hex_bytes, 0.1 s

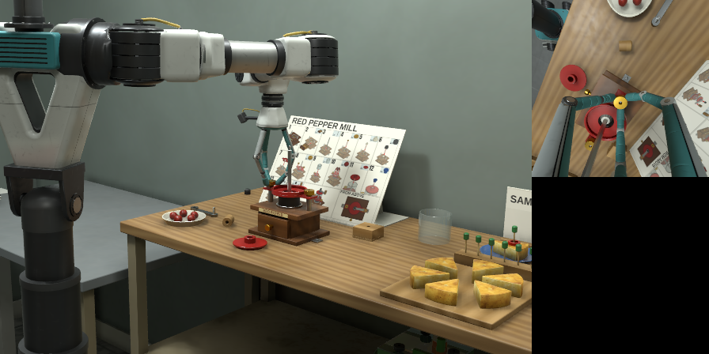R 18 431 1907, -1 100 -3, 65 3 76, 22, tips 0 -17 199, 15 9 199, -15 9 199. Base. Camera 566, 0 21 98, 100 -1 0

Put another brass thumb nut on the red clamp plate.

8088027FB7FB78C830F63800800800800800800800800800800800800
